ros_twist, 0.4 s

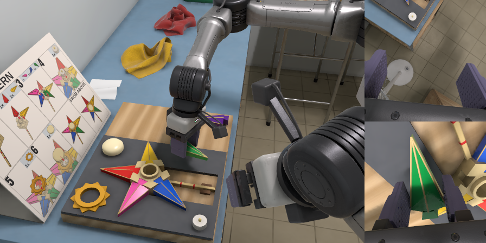R 512 -51 97, 5 9 -99, 52 85 10, 44. L 391 290 349, 14 -55 -82, -97 -25 0, 94. Base. Camera 500 608 713, 2 -77 -63, -100 -3 0

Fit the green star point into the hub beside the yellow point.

right_twist: {linear: {x: 0.035, y: 0.047, z: 0.002}, angular: {x: 0.06, y: -0.03, z: 1.40}}
right_gripper: {position: 0.034}
left_twist: {linear: {x: 0.000, y: 0.000, z: 0.000}, angular: {x: 0.00, y: 0.00, z: 0.00}}
left_gripper: {position: 0.094}
cmd_vel: {linear: {x: 0.000, y: 0.000}, angular: {z: 0.000}}
